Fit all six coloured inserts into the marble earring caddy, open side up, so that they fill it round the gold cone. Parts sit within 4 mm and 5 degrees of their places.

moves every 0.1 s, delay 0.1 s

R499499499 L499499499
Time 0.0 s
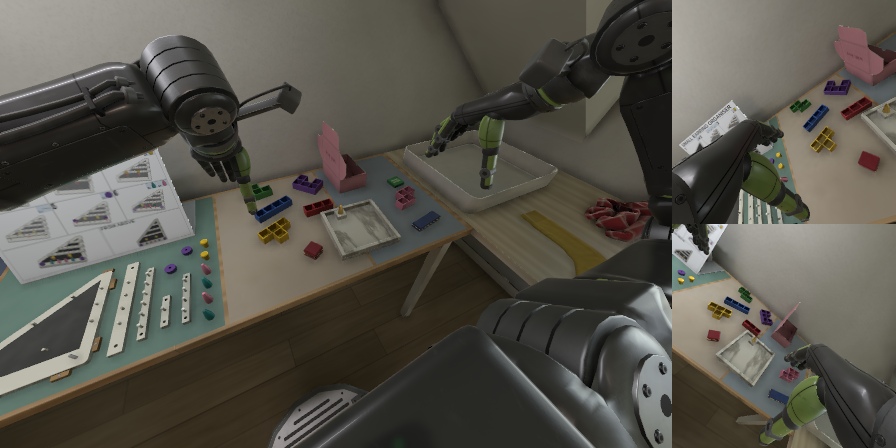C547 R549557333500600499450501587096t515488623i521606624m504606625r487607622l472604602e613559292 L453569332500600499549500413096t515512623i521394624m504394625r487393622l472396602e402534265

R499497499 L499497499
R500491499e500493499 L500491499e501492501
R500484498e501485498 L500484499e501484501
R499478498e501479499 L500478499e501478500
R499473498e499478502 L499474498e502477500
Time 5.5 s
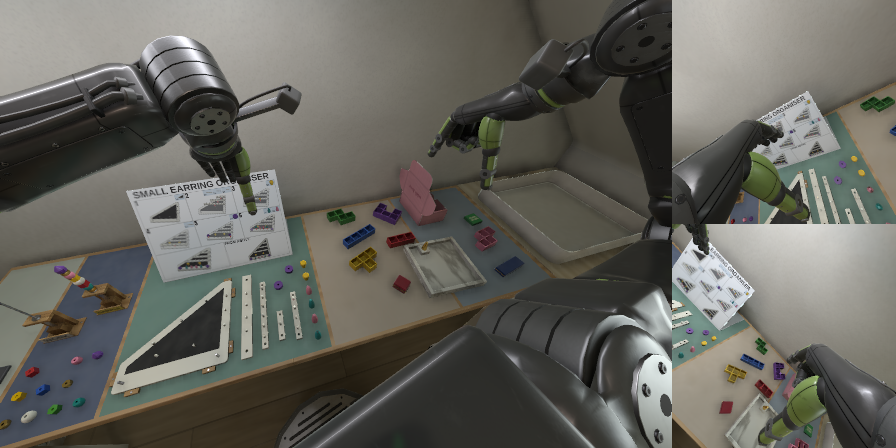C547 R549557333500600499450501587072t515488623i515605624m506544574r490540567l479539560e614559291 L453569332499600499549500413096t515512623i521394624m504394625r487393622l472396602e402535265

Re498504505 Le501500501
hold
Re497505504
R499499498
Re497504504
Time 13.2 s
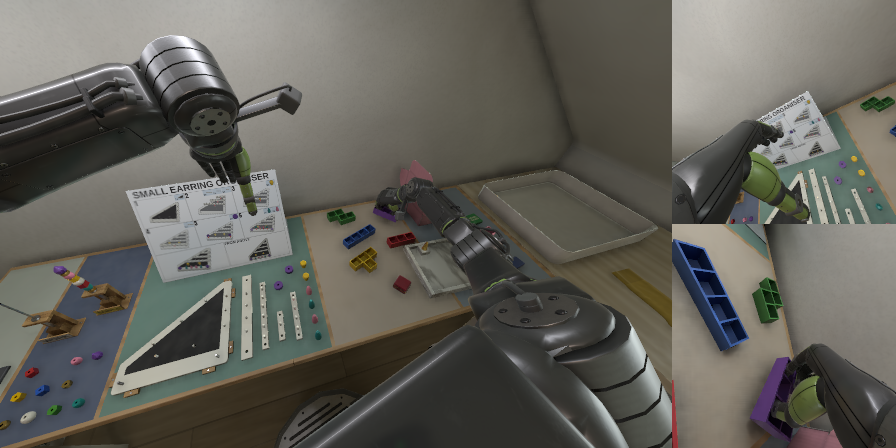C547 R546656413518595527418500557019t515523624i515570625m506544568r491539560l479539554e572600316 L453569331500600499549500413096t515512623i521394624m504394625r487393622l472396602e403535265

R493467469500519501500m500500497r500501498l500501498e526506477
R492474464500524501500e521509477
R493485463500525501500
R495494464500526500500m500501498r499501499l500501499
R497497466500526500500
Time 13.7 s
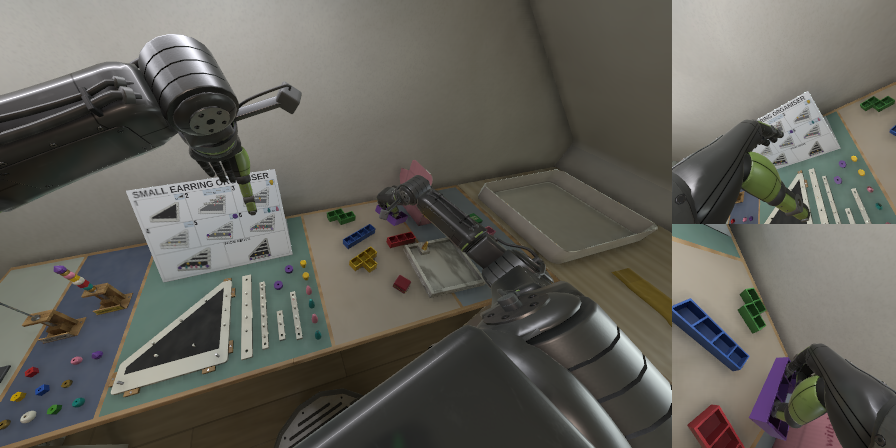C547 R544644394528594517450500586020t515523624i515570625m506544564r490540557l479541552e586604303 L453569331500600499549500413096t515512623i521394624m504394625r487393622l472396602e403535265

R499498469500526500500
R501498471500526500500r500502499l500501499
R504499473500526500500
R506499475499526500500
R509499478499526500500
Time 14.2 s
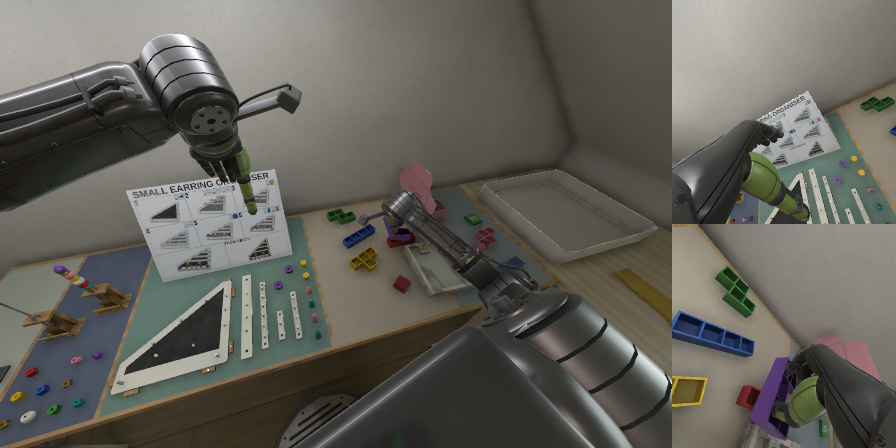C547 R546644380532594504491499600020t515523624i515570625m506545563r490542556l478542551e584610298 L453569331499600499549500413096t515512623i521394624m504394625r487393622l472396602e403535265

R512499481499525500500
R516499484499525500500
R519499487500526500500
R522499491500526500500
R524499494499525500500
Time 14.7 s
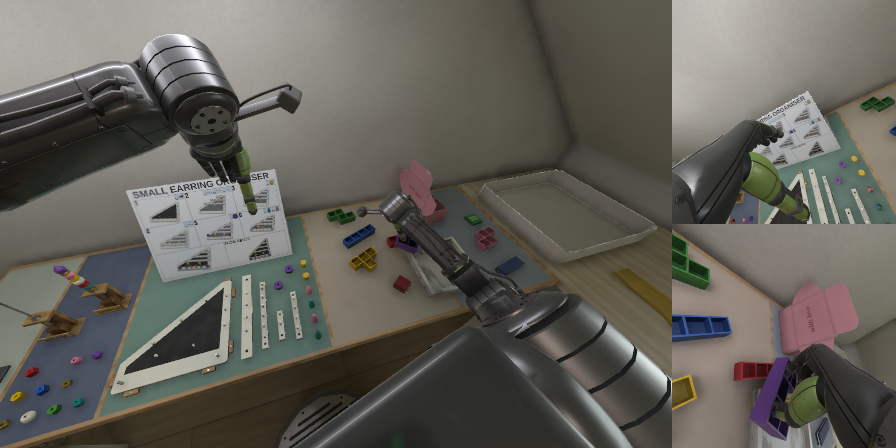C547 R555644371530595488539499592020t515523624i515570625m506545563r490543556l478542551e579615296 L453569331499600499549500413096t515512623i521394624m504394625r487393622l472396602e403535265

R527499496499525499500
R530499498500525499500
R533498500500525499500
R535498502500525500500e498492511
R536498504500525500500
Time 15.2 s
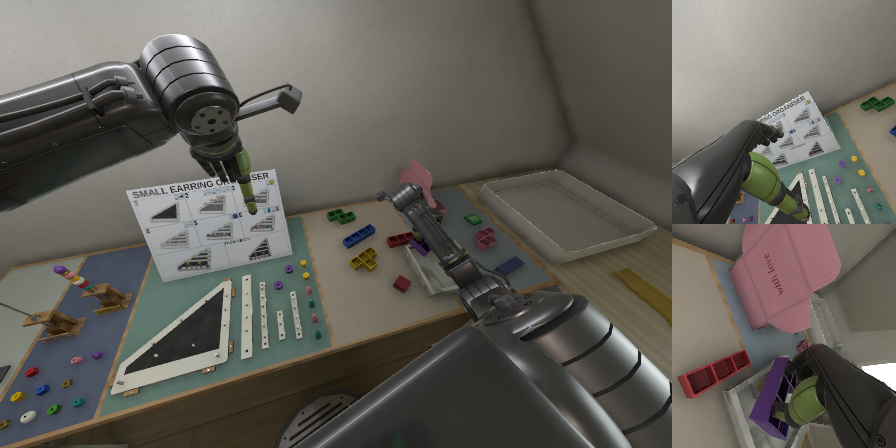C547 R571644370521595475577500564020t515523624i515570625m506545563r490543556l478542551e575616299 L453569331499600499549500413096t515512623i521394624m504394625r487393622l472396602e403535265

R538499506500525499500
R535503505500522499500
R531510504500519499500
R521514502501513500500
R510513500501506500500
